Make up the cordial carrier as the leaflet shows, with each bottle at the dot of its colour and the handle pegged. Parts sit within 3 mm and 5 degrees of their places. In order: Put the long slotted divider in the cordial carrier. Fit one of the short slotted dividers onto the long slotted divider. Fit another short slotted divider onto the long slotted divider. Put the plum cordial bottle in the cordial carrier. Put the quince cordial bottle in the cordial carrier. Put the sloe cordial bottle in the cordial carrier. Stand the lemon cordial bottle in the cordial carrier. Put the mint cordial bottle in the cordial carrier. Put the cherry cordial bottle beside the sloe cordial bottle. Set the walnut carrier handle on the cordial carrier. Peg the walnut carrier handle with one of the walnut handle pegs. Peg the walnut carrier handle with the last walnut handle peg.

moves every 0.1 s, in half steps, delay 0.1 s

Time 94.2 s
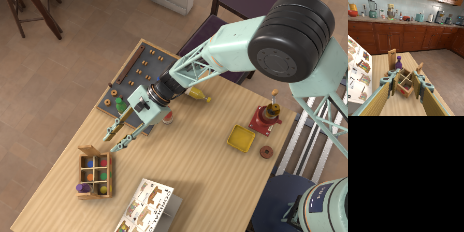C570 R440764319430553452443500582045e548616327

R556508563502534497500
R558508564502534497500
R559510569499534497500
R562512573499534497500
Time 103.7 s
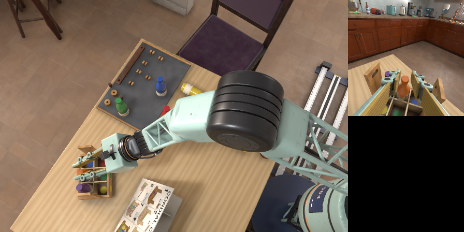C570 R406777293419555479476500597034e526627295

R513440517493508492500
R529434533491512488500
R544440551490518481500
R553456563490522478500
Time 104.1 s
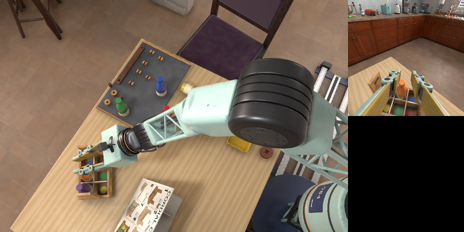C570 R410764298421559482483507598034e534615294

R555470569491526476500
R555480569491528476500
R555488564494528475500
R554494566495530476500
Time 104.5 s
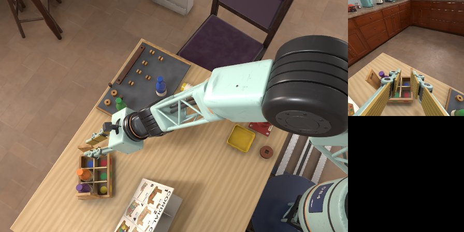C570 R422757312429570492504516599034e545603296

R553498563497532477500
R551500560499532478500
R547502555501532482500
R543504553505532484500
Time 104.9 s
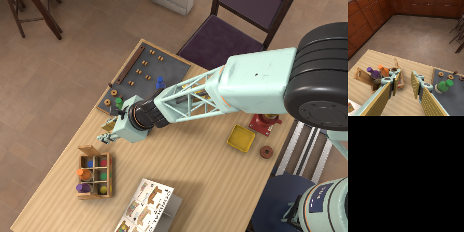C570 R433757325439579504528517595034e551597297

R544506551505532484500
R547508555505534487527
R548508556507534488500
R546508552509534489500
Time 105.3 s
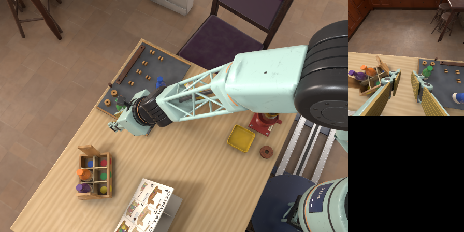C570 R443758337449584518550512586037e554594296

R542508550509532492500
R545510554513534494500
R548512560515536495500
R550514561515536497500
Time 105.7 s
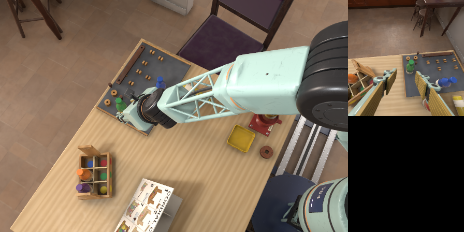C570 R452759349459585534569505572061e554593295

R553516563514536499500
R555516564518536501500
R556518567520536502500
R558522571519536504500
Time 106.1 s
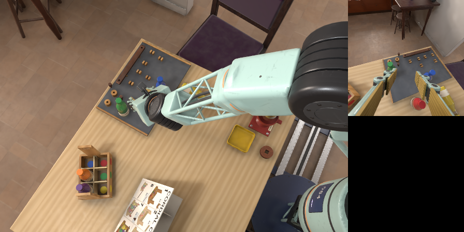C570 R464762362468580551585500553061e552596296

R561524575519534504500
R561526575519530507500
R555528569518526506500
R539524553514520504500
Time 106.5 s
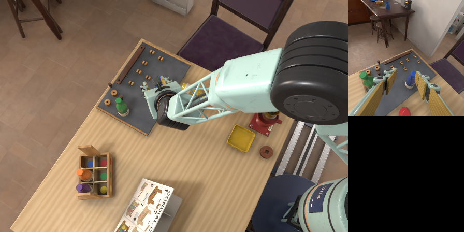C570 R476767378477572565595500532061e548601301

R523520532509512501500
R511512513504506500500
R504504505503504499500
hold
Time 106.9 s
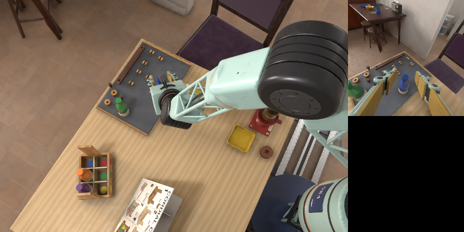C570 R480770384481569570597501525061e545606304

hold
R500502500
R500502500500500500480
R498510503
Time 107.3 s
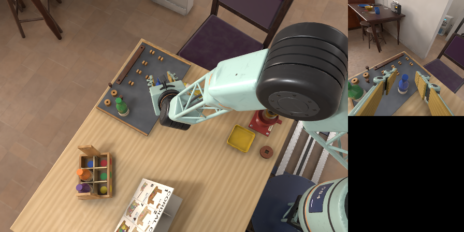C570 R480770384482569570597500525061e545606304

R498522508
R496534511503500499500
R496538514
R496534514
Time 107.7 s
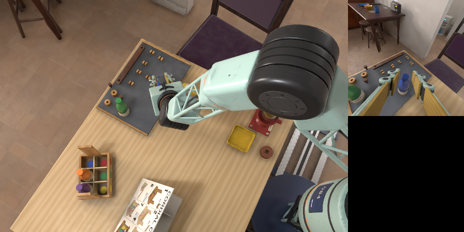C570 R480775386482568571597499524041e542610306

R497528512
R498520508
R500516504
R498510503
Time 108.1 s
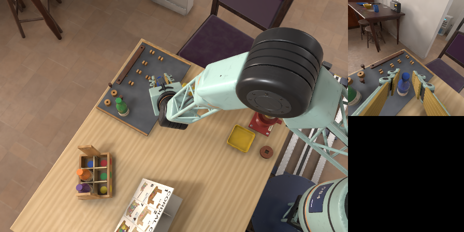C570 R479781388483568571597499524041e539615308

hold
hold
R501498498500500500460
hold
R500500500
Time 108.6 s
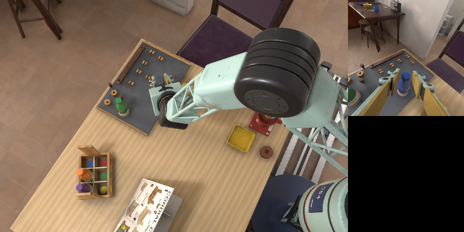C570 R479782389482568571597499525041e538616309

hold
hold
hold
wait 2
R500484500
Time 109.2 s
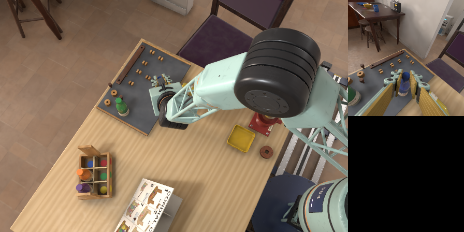C570 R479781389482568571597499524024e538616309

R500466500
R500440500
R500424500
R500406500500502500500
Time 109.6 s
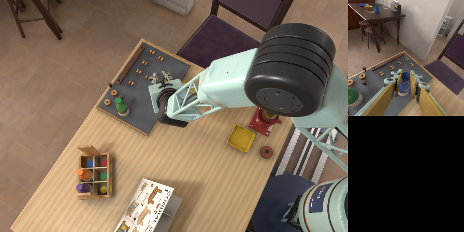C570 R479773389482568571597499525024e542611307

R500396500
R498398499502504501500
R497406498502504501500
R487424490
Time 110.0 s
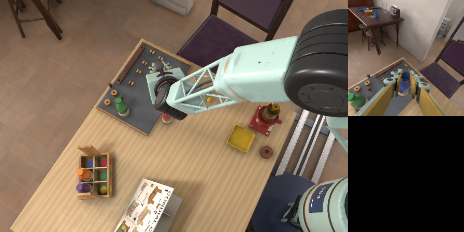C570 R479752388483569571597500523024e553598303

R472442481502502501500
R446456466503504502500
R429466452
R417478440503504499500
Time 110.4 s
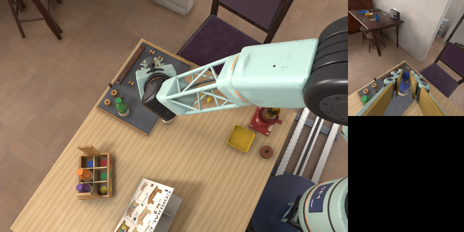C570 R471740383485569571598500521024e557592297

R413486438503502502500
R411492439502502504500
R413494438
R413498438502500504500
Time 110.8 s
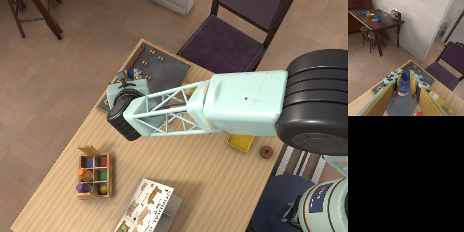C570 R453737369488568572598499517024e547598287

R414504436502502504500
R414506436
R416508437501500503500
R417508436501500503500
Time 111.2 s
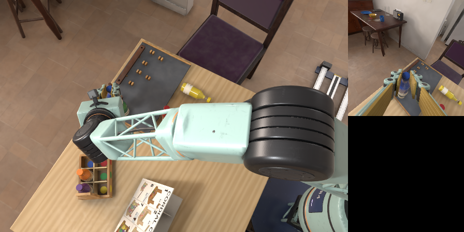C570 R434738355490568572599499515024e536607279

R415510435502502504500
R416514433
R418518434502500504500
R421518433502500504500
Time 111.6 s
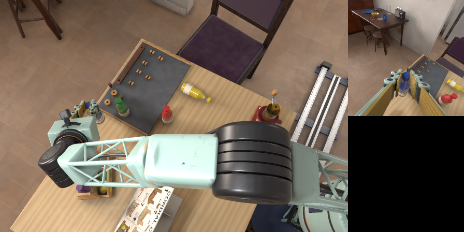C570 R416741341492569572599498512024e525620271

R422520431502500504500
R425522431503500502500
R426526429505500503500
R429530426504500505500
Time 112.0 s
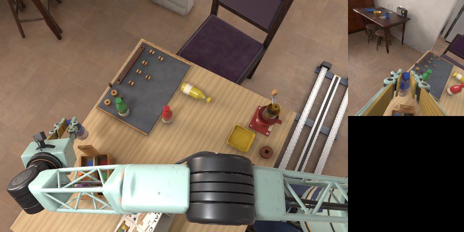C570 R400746326494569572600498510024e514638262

R438534424504500505500
R454540427
R472544433502500504500
R500540449
